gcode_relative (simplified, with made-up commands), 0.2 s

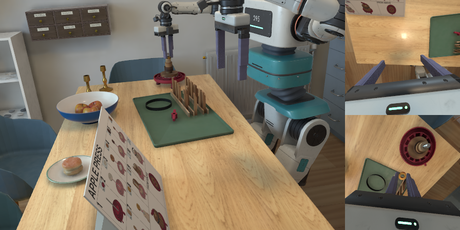R 361 -558 208, 0 1 -100, -97 -26 0, 27. L 420 320 356, 0 0 -100, 0 -100 0, 128. Base. Camera 863 1198 640, -25 -88 -40, -95 30 -6

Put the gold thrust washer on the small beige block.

T1 G91 G1 X-14.5 Y-54.1 Z8.6 A0.0 B0.0 C0.0 S0.5
